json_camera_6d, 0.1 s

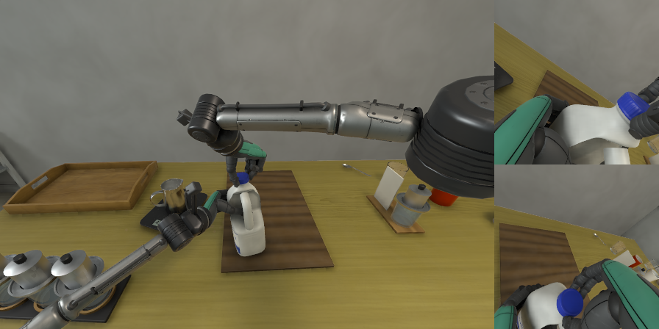R -10 35 506, 0 83 56, 65 -43 63, 31, tips 15 22 124, 23 70 126, 5 65 124, -10 43 56, -22 42 51. L -10 113 583, 91 10 39, 33 39 -86, 61, tips 9 -5 124, 21 -81 126, 4 -82 126, -11 -85 122, -26 -89 109. Base. Head 0 24. Camera 703, 0 -85 -53
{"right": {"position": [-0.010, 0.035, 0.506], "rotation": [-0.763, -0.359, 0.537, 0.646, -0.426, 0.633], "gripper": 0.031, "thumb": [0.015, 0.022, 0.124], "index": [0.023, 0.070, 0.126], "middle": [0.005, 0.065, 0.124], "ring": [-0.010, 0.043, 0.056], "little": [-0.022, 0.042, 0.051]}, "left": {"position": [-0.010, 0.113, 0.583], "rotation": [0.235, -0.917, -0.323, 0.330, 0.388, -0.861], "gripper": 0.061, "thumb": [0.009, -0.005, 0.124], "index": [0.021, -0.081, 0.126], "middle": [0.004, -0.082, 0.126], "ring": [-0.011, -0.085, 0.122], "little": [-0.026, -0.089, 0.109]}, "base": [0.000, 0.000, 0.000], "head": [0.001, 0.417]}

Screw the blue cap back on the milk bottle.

{"right": {"position": [-0.012, 0.037, 0.510], "rotation": [-0.762, -0.359, 0.538, 0.647, -0.427, 0.631], "gripper": 0.016, "thumb": [0.021, 0.051, 0.114], "index": [0.022, 0.054, 0.121], "middle": [0.005, 0.056, 0.121], "ring": [-0.011, 0.043, 0.055], "little": [-0.022, 0.042, 0.051]}, "left": {"position": [-0.011, 0.114, 0.585], "rotation": [0.244, -0.911, -0.332, 0.333, 0.401, -0.854], "gripper": 0.046, "thumb": [0.006, -0.048, 0.115], "index": [0.020, -0.055, 0.120], "middle": [0.005, -0.066, 0.122], "ring": [-0.012, -0.083, 0.121], "little": [-0.027, -0.090, 0.109]}, "base": [0.000, 0.000, 0.000], "head": [0.000, 0.417]}
